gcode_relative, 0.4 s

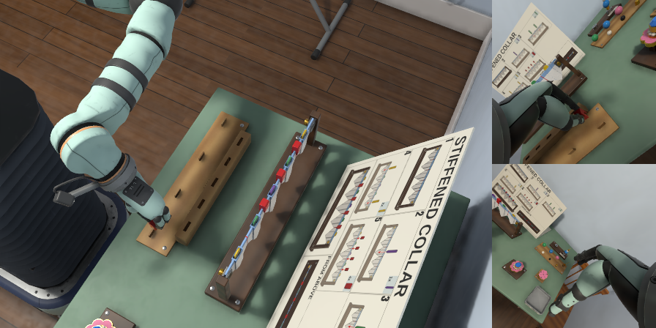R 468 -288 383, 0 0 -100, 100 0 0, 81, tips 13 -10 103, 18 89 104, 3 90 105. L 528 19 75, 1 0 -100, -100 -1 -1, 0, tips 11 -30 104, 14 -48 106, 6 -36 56. Camera 819 -183 904, -22 40 -89, 88 48 0

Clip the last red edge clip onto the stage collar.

T1 G91 G1 X0.4 Y0.2 Z-0.1
T2 G91 G1 X72.9 Y18.3 Z45.4
T2 M100 (middle) 0.0 -0.1 -1.4
